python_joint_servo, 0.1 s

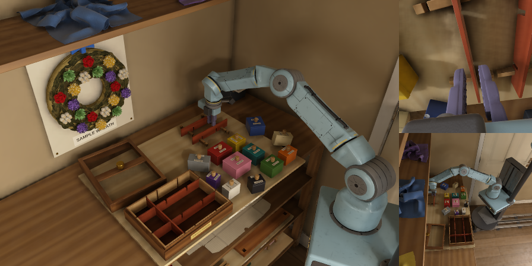R joints 35 62 24 57 -45 76 -98, 673 -286 80, 0 1 -100, 89 -45 0, 16. Torso joints 530. Camera 243 956 1015, 29 -74 -60, -93 -37 0
arm.servo_j([0.615, 1.086, 0.421, 1.003, -0.779, 1.330, -1.704])
arm.gripper.move(0.016)
torso.move(0.530)

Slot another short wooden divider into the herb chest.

arm.servo_j([0.616, 1.096, 0.420, 1.003, -0.778, 1.313, -1.699])
